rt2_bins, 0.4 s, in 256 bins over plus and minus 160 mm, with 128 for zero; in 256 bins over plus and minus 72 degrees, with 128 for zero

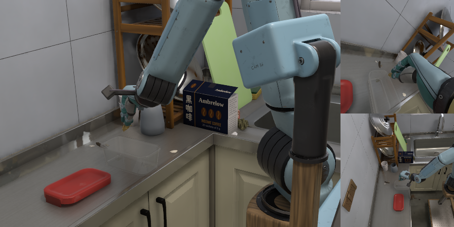R 722 -117 133, 37 -18 -91, 70 -59 40, 0, tips 18 42 125, 25 54 126, 9 50 127, -10 43 56, -22 42 50. Camera -47 798 582, 54 -77 -34, -83 -56 -3

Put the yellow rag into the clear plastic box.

0 134 131 124 124 131 135 255 128 128 128 128 128 128 128 128 128 128 128 128 128 128 128
